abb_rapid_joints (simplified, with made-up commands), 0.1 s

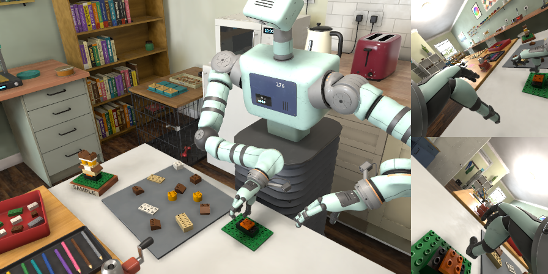R joints 60 -2 -69 88 18 -119 123, 479 139 83, 48 -1 -88, 88 -2 48, 28, tips 13 11 91, 13 67 91, 5 37 62. L joints 5 74 13 109 125 -63 -2, 465 357 200, 10 -39 -91, -82 48 -30, 81, tips 13 10 103, 18 -89 104, 3 -90 105. Torso joints 194. Base. Camera 1036 581 739, -62 -62 -48, -69 72 -5
T_ROB_R: MoveAbsJ [59.7,-2.0,-69.2,87.7,18.2,-118.7,122.5], v10, fine, tool0;
T_ROB_R: g_MoveTo 27.9;
T_ROB_R: Set_thumb [12.8,11.4,90.9];
T_ROB_R: Set_index [13.1,66.7,91.3];
T_ROB_R: Set_middle [5.2,36.9,62.1];
T_ROB_L: MoveAbsJ [4.7,73.8,13.3,108.6,125.2,-62.6,-2.2], v10, fine, tool0;
T_ROB_L: g_MoveTo 80.6;
T_ROB_L: Set_thumb [12.7,10.3,103.3];
T_ROB_L: Set_index [17.8,-89.0,104.3];
T_ROB_L: Set_middle [3.4,-89.5,105.3];
Set_torso [193.6];
Set_base [0.0,0.0,0.0];

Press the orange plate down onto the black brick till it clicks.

T_ROB_R: MoveAbsJ [59.6,-2.0,-69.1,87.7,18.3,-118.6,122.5], v10, fine, tool0;
T_ROB_R: g_MoveTo 28.1;
T_ROB_R: Set_thumb [12.9,11.7,90.9];
T_ROB_R: Set_index [13.1,67.7,93.3];
T_ROB_R: Set_middle [5.2,37.0,62.3];
T_ROB_L: MoveAbsJ [4.7,73.8,13.4,108.6,125.2,-62.6,-2.2], v10, fine, tool0;
T_ROB_L: Set_thumb [12.7,10.2,103.3];
T_ROB_L: Set_middle [3.4,-89.4,105.3];
Set_base [0.1,0.2,0.0];
